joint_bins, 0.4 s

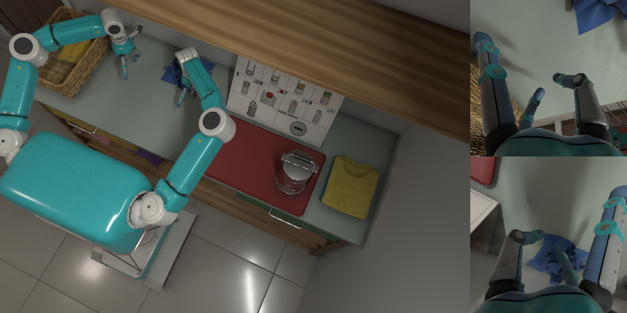R joints 106 40 -91 73 109 -82 -23, 558 -137 103, 1 -1 -100, 27 96 0, 22, tips 0 -18 123, 96 0 109, 0 18 123, -92 0 112. L joints 106 42 -88 69 -71 88 -20, 566 159 133, -1 0 -100, 39 -92 0, 23, tips 0 18 123, 92 0 112, 0 -18 123, -96 0 108. Torso joints 324. Base. Camera -44 -583 1330, 31 14 -94, 40 -92 0

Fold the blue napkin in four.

128 110 120 99 133 131 135 46 128 128 128 128 128 128 128 128 128 128 128 128 125 101 125 100 127 122 161 45 128 128 128 128 128 128 128 128 128 128 128 128 128 128 128 128
